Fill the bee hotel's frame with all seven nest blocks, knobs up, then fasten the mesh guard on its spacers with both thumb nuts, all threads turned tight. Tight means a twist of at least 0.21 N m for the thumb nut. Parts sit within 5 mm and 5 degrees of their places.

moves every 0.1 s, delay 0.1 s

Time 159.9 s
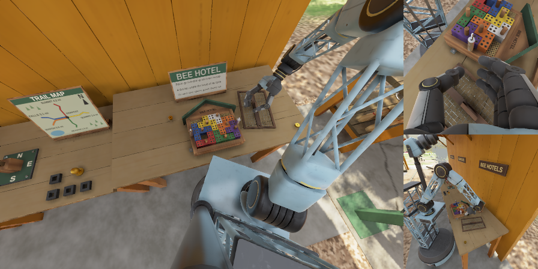C565 R572656366452578459430495571027t500474676i530524678m500524678r470524678e584521315

R510510512510485492500
R510510511510485493500
R510510512511485493500
R510510511512486493500
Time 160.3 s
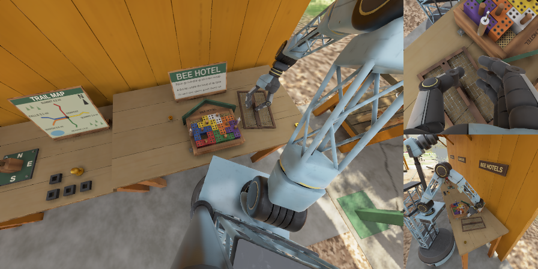C565 R577661371470588462415494553027t500474676i530524678m500524678r470524678e580520315

R510510511512486494500
R510510511512485495500
R511511512512485495500
R511511511512486496500
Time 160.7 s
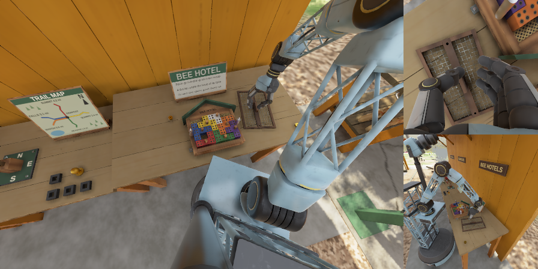C565 R581665376485595473406494532027t500474676i530524678m500524678r470524678e578519314

R511512511512486497500
R511512511513485498500
R511513510513485498500
R511514509512487499500
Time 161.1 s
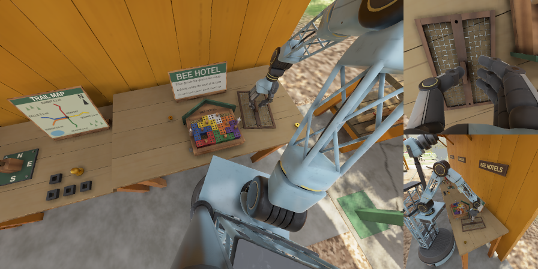C565 R587671382493599490400494508027t500474676i530524678m500524678r470524678e579518312

R509515508511489500500
R506510505507493500500
hold
hold
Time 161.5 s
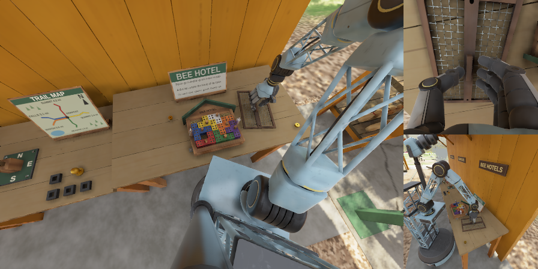C565 R589676385494600500400494496027t500474676i530524678m500524678r470524678e582518311

hold
R501507502t500502500i500498500m500498500r500499500
R502514504t500504499i500498500
R502514503t500511496i500494498m500495498r500495499
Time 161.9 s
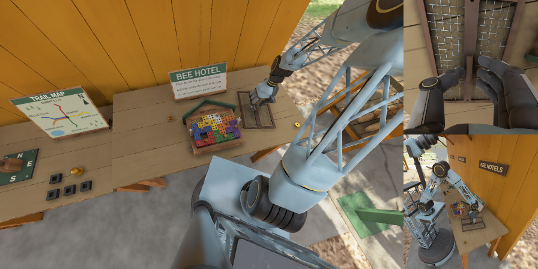C565 R590677385494600500400494496026t500474676i530524678m500524678r470524678e583519312

R501508501t500503500i500497500m500497500r500498500
R500504500t500501500i500499500m500499500r500499500
R500502500t500506498i500496499m500496499r500497499
Rt500514495i500492498m500492498r500493498
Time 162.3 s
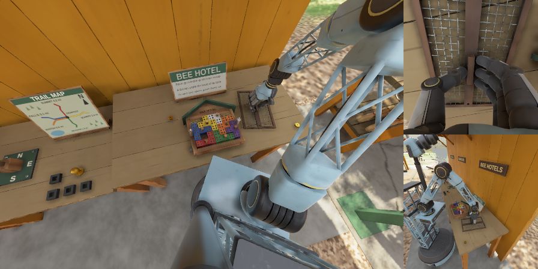C565 R590681386494600500400494496018t500479675i530520678m500521678r470522678e584521315

Rt500513495i500492498
Rt500516493i500490497m500491497r500492498
R500498500t500519491i500489496m500489496r500490497
R500490500t500520491i500488496m500488496r500489497
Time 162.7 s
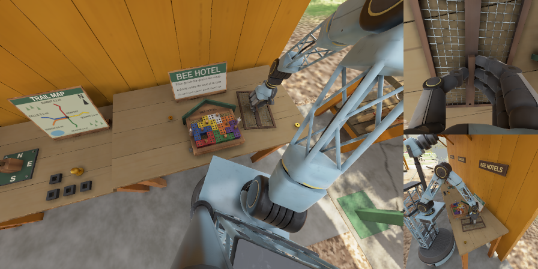C565 R590681386494600500400494496009t500485673i530516677m500517677r470518677e584521315

R500480500m500487496
R500474500r500488496
R500473500i500488495
R500483500
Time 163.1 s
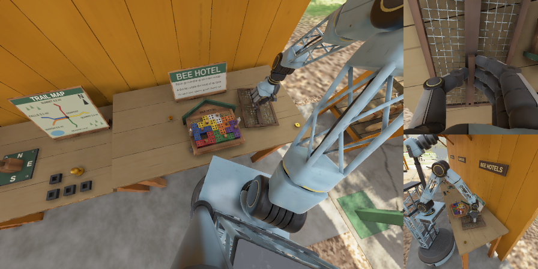C565 R590673386494600500400494496008t500485674i530516677m500517677r470517677e583518311

hold
R500500500500500500500
hold
R499497500
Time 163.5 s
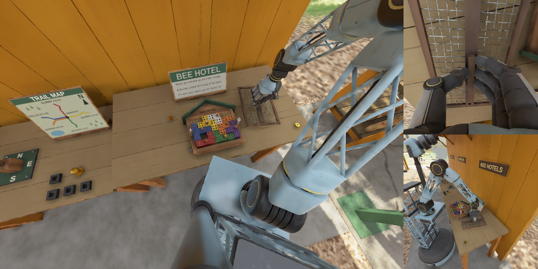C565 R590669386494600500400494496008t500485674i530516677m500517677r470517677e582516308

R499485500e493494492
R499471499
R496457496500503500500
R492451494500506500500
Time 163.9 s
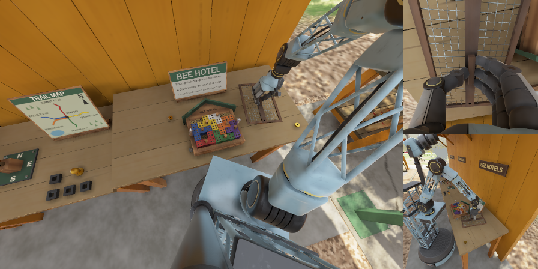C565 R590661386494600500400494496008t500485674i530516677m500517677r470517677e580513304

R482451489500510500500
R474457483499514500500
R469469479499517501500
R468480478500518501500
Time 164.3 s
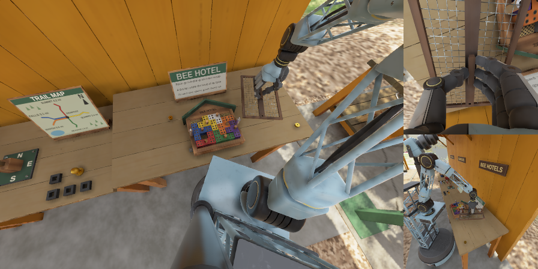C565 R579641379494600502402494517008t500485674i530516677m500517677r470517677e570503285

R466489477500518501500
R465494477500519501500
R466498477499519501500
R466500477499519501500
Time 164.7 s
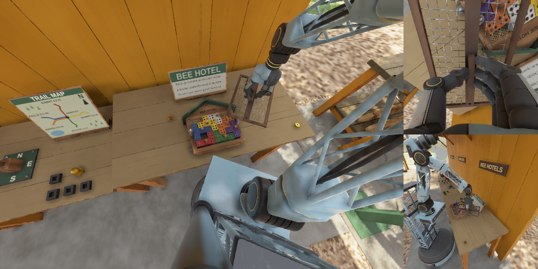C565 R565638369494600503410493543008t500485674i530516677m500517677r470517677e563500274

R466501477500518500500
R466502477500518500500
R466502477500519501500
R466502477500519501500
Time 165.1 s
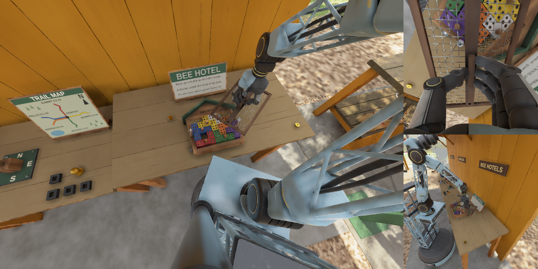C565 R550638359495600505426493566008t500485674i530516677m500517677r470517677e559498265

R466501477500518501500
R466501477500518501500
R466503477501519501500
R466503478501519501500
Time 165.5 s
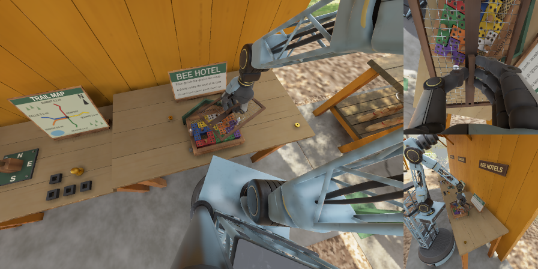C565 R535639349496600507447491584008t500485674i530516677m500517677r470517677e557497256

R466505477500519501500
R467507478500518501500
R471511481500516500500
R477514485500512500500
